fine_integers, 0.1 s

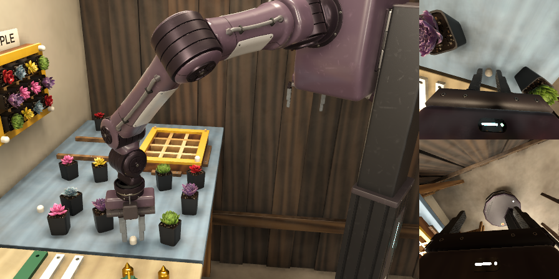R 277 -303 973, 0 -1 -100, -93 -36 0, 110. L 312 501 822, 0 0 -100, -65 -76 0, 30. Base. Camera -311 974 1411, 58 -71 -40, -77 -64 2
27672,-30277,97258,25903,-17718,65,11000,31165,50125,82196,29460,-10895,14,3000,0,0,0

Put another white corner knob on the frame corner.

27677,-30274,97255,25911,-17722,58,11000,31155,50119,81483,29475,-10887,45,3000,13,6,-1
